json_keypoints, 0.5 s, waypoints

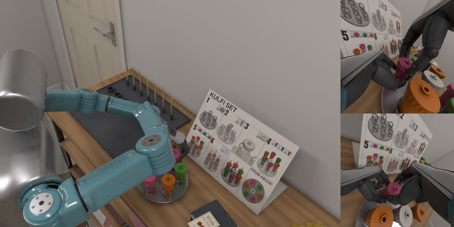R 535 -18 119, 0 1 -100, 77 -64 0, 40, tips 15 19 124, 21 73 126, 4 74 125. L 535 -16 69, -47 -77 -44, -85 52 0, 16, tips 16 -26 124, 15 -68 125, 7 -45 63. Base. Camera 99 -749 1083, 37 65 -67, 87 -49 1
{"right": {"points": [535.1, -18.9, 239.2, 511.9, 1.0, 119.4, 558.2, -37.3, 119.1], "thumb": [15.1, 18.5, 124.3], "index": [21.5, 73.3, 125.6], "middle": [3.9, 74.0, 125.4]}, "left": {"points": [591.1, 76.7, 121.0, 520.0, -6.4, 68.4, 550.5, -24.9, 68.6], "thumb": [15.6, -25.8, 124.3], "index": [15.5, -68.2, 125.2], "middle": [6.5, -44.6, 62.9]}, "base": [0.0, 0.0, 0.000]}

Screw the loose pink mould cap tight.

{"right": {"points": [533.8, -19.3, 236.0, 512.8, 8.2, 116.0, 555.0, -46.1, 116.0], "thumb": [15.8, 13.7, 124.3], "index": [21.7, 78.6, 125.8], "middle": [3.9, 79.2, 125.6]}, "left": {"points": [591.3, 76.5, 120.1, 526.8, -10.5, 67.4, 544.5, -21.2, 67.5], "thumb": [17.2, -48.2, 117.3], "index": [18.6, -45.3, 117.3], "middle": [6.6, -44.7, 62.9]}, "base": [-0.2, 0.1, 0.000]}
